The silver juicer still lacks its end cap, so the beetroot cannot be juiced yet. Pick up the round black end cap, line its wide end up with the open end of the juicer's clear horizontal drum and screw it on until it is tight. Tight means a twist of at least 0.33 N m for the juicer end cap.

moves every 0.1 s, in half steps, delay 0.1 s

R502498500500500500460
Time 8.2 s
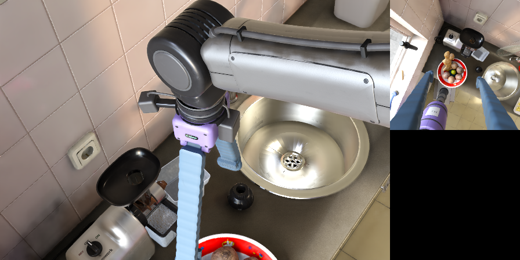C553 R495700349501600500537500593190e577565284

R504502504500500500460
R507510511500500500460
R512528523500498504460
R519546538501494508460
R527562553503490516460
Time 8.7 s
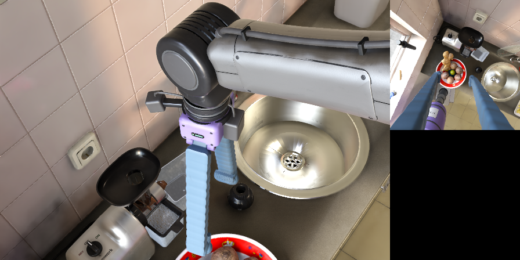C553 R497705352499600499536501593113e576565285

R536574566504486524468
R540578572506484527500
R538576572506482525500
R536574568506484523500
R534568563506486521500
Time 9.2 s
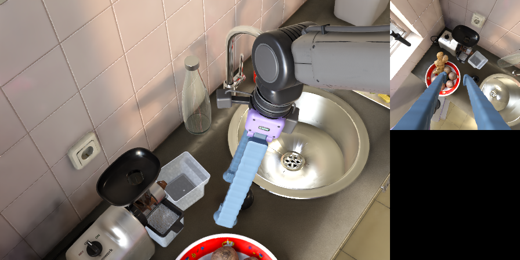C553 R506725370477597498521507598076e583566294

R533562557506488521500
R531558555506488519500
R531560555506488519500
R529560555506488519500
R531562557506486519500
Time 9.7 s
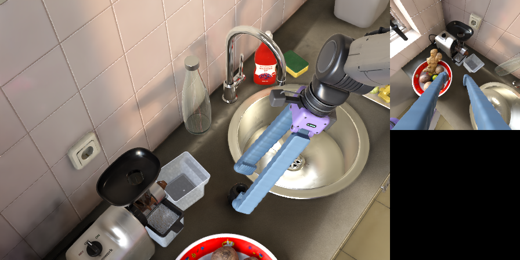C553 R514743386458591497508507599076e587572313

R533566559506486521500
R530570561504486520500
R530572561504486520500
R529572559506486523500
R525570555506488521500
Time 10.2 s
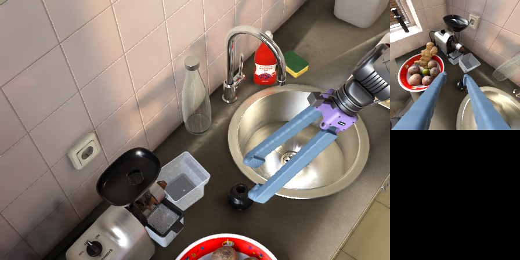C553 R522763402441580491492505600076e594588343

R521568550504488520500
R514568545504490516500
R506570539505494511500
R498560526503498506500
R493540511
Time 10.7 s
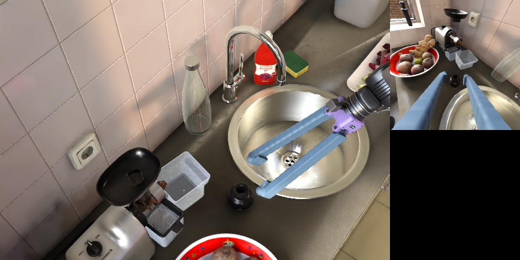C553 R526782414431571486481501598076e603613370

R494522503
hold
R498498498
hold
hold
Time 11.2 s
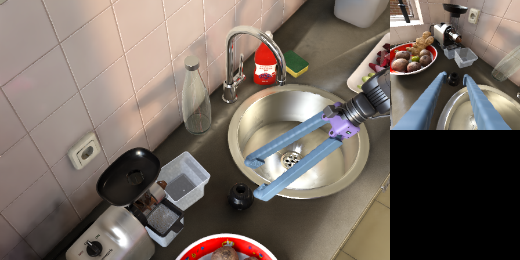C553 R525787415430570487482500598076e602619374

hold
hold
R502496500
R502494500
hold
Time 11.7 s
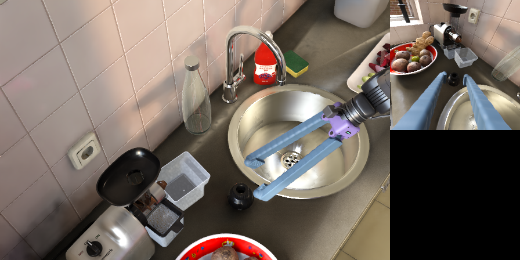C553 R525787415430571487482500598076e602619374

hold
hold
R494504497
R486510495
R475520492
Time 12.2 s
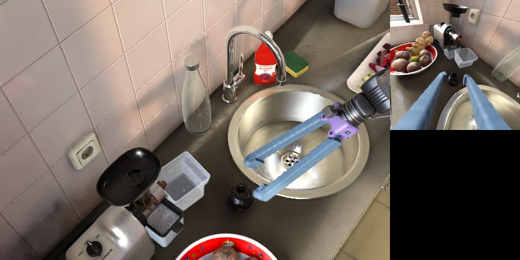C553 R524787415430571487482500598076e602619374

R465528491
R461534490
R463534491
R472526493
R482514496
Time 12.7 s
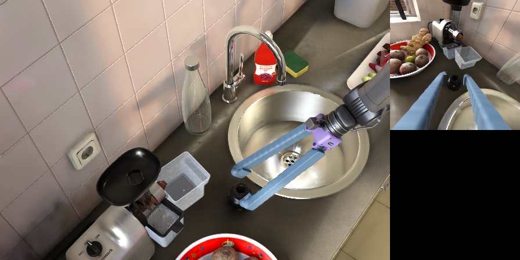C553 R514796413430571487482500598076e595624377

R492504497
hold
hold
hold
R502498500500502500460
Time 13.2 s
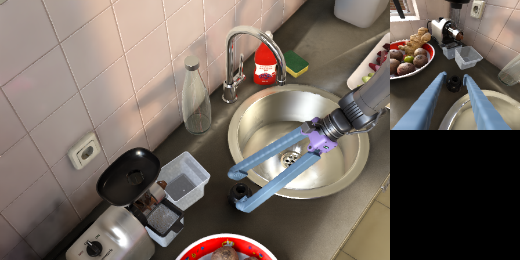C553 R513797412430571487482500598076e593626378

R502498500500502500460
R502496500500500500460
R502498500500498500460
R500498500500500500490
R500498498500500500490
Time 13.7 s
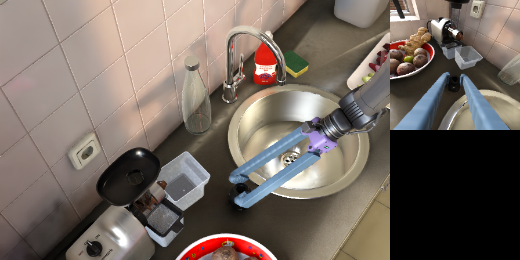C553 R513798413430571487482500598046e593626378

R500496498500500500490
R500484500
R500468500498502500500
R498448500488506503500
R496434502475510508500
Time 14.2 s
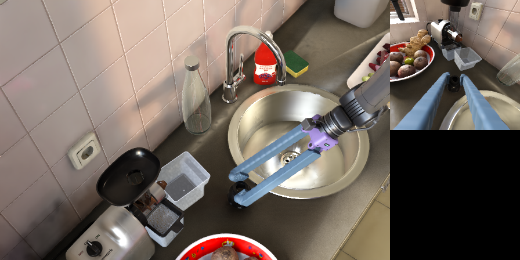C553 R512793412430570487484502599046e593623376

R493432505463514511500
R487438505455518514500
R481440508450522515500
R479442512450524515500
R475446514452524516500
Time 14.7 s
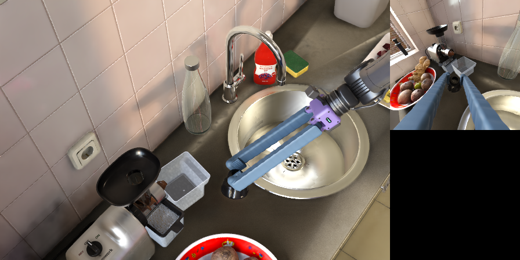C553 R509776414422557475498538592046e598626378

R466448515450524517500
R460454518450524517500
R456462522450524515500
R450470521450524515500
R446480521452524516500
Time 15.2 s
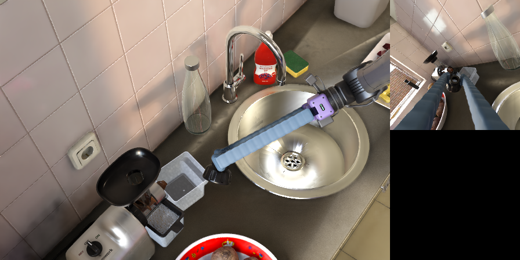C553 R498765420410534472509576564046e599639385

R446490521452524516500
R444498517450524515500
R445508513451526513500
R447516509453524514500
R452522500459522512500
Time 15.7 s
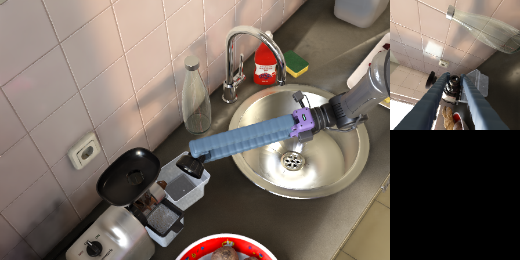C553 R483765424402511482508598521046e594655392

R457528492465518509500
R469526487477510506500
R481520486
R493510491498500500500
hold
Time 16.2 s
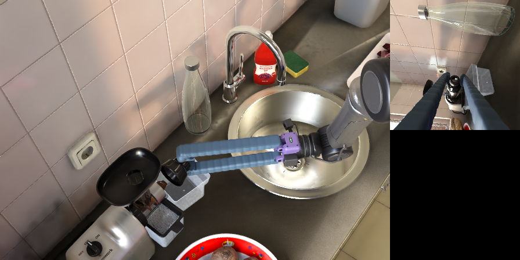C553 R474772422400502491502600498046e586667394

hold
hold
R495498493
R489500485
R484502478
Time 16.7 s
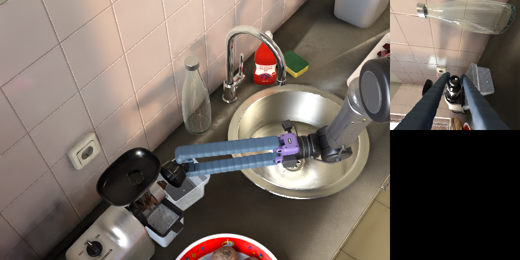C553 R473772421400503491503600498046e585667394

R482502474
R480500476
R482498478
R488498483500498500500
R491498487
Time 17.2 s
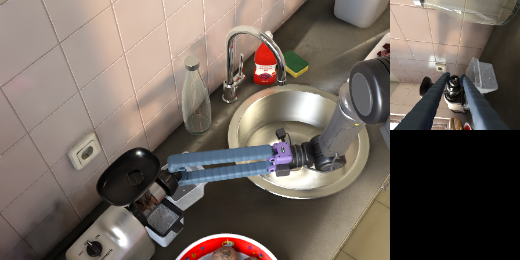C553 R468773415400503491503600498046e581666393

R495498491
R494496495
R494496499
R496496500
hold
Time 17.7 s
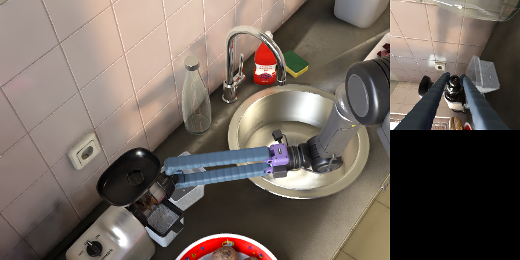C553 R466773414401503490503600498046e579666393

hold
R498496500496502496500
R496498500487502485500
R496498500480502476500
R496498500477500472500
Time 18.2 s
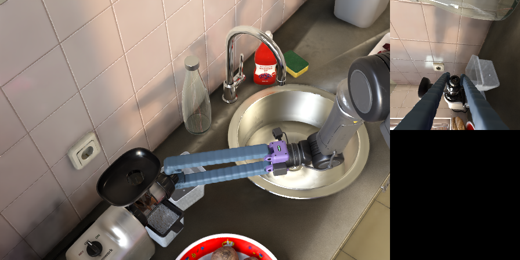C553 R466773414401509490510599492046e579662391

R496498500477500472500
R498498498477500472500
R498498498477500472500
R498498496475500470500
R498498496475500470500
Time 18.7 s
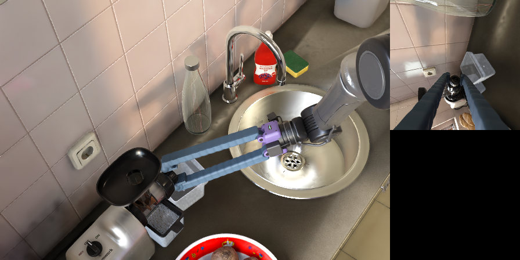C553 R466774414407533485537588470046e577643384

R498498496477500472500
R498498496477502472500
R498498496477502472500
R498498496477502472500
R500498496477502472500
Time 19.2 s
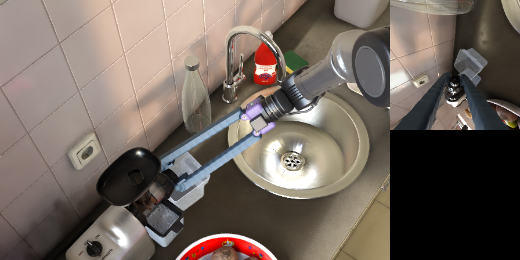C553 R466774414420554474559565452046e572632377

R500498496477502472500
R500498496477502472500
R500498496478502474500
R500498496478502474500
R500498496477502472500
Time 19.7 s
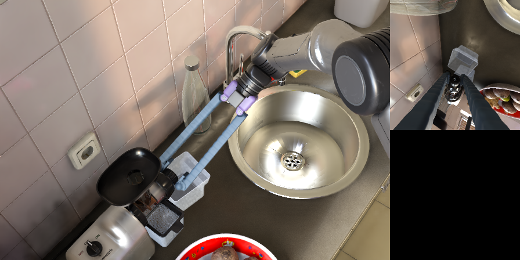C553 R466774413436566460573534440046e565635376

R500498496477502472500
R500498496478502474500
R500498496478502476500
R500498496482502480500
R500498496487502485500
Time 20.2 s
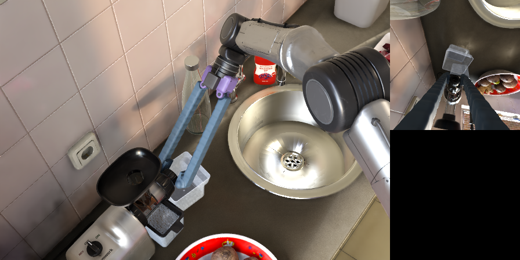C553 R467775413454570446577501436046e556651380

R500498498493502489500
hold
hold
hold
R502496500500500500500
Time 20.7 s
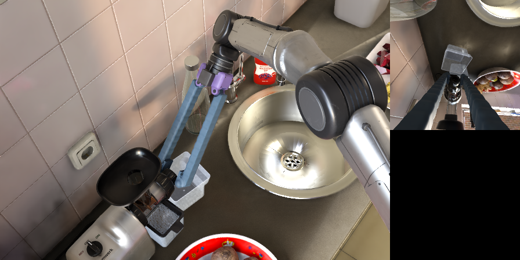C553 R467775413457570444577496437046e554658382

hold
hold
hold
hold
hold
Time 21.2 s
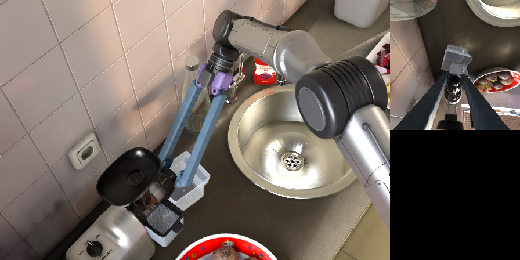C553 R467775413457570444577496437046e554658382

hold
hold
R502496500500500500539
hold
hold
R502498498
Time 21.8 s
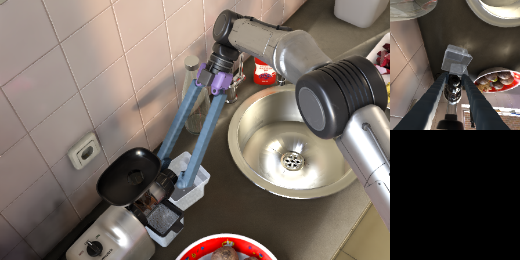C553 R467774413457571444577496437070e554657382

hold
R506492501498502498500
R511482507496502496500
R521464516498500498500
R532446525502500502500
